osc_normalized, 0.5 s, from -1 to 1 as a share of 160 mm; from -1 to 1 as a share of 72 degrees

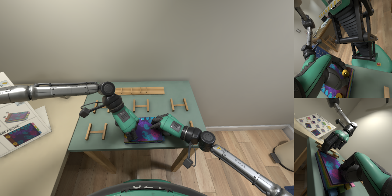R 360 -33 37, 35 55 -75, 38 65 66, 0, tips 14 49 121, 23 53 126, 3 53 126, -13 47 122, -27 49 109. L 322 85 49, 1 1 -100, 71 70 1, 24, tips 15 -27 124, 24 -65 125, 7 -66 125, -10 -42 58, -22 -41 52. Base. Head 0 48. Camera 96 0 566, 64 0 -77, 0 -100 0

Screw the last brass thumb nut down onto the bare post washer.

[0.000, 0.000, 0.000, 0.000, 0.000, 0.000, 1.00, 0.000, 0.000, 0.000, 0.000, 0.000, 0.000, 0.000, 0.000, 0.000, 0.000, 0.000, 0.000, 0.000, 0.000, 0.000, 0.005, 0.012, 0.000, 0.002, 0.004, 0.691, 0.48, 0.000, 0.000, 0.000, 0.000, -0.007, 0.000, 0.000, 0.000, 0.000, 0.001, 0.018, 0.024, -0.001, -0.001, 0.016, 0.000, 0.000, 0.000, 0.000, 0.000]
